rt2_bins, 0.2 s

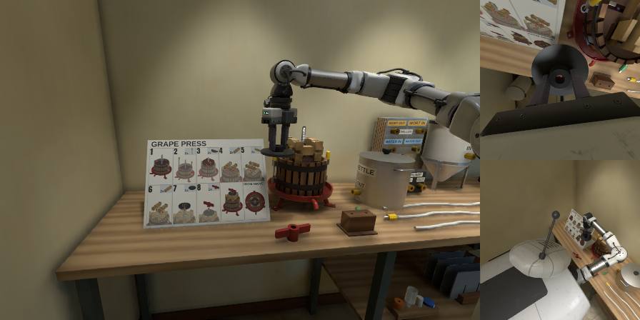R 630 299 264, -1 1 -100, 44 -90 -1, 39. Base. Camera -55 523 407, 96 -14 -26, -14 -99 1

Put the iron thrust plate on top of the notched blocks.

0 147 106 161 127 126 131 254 128 128 128
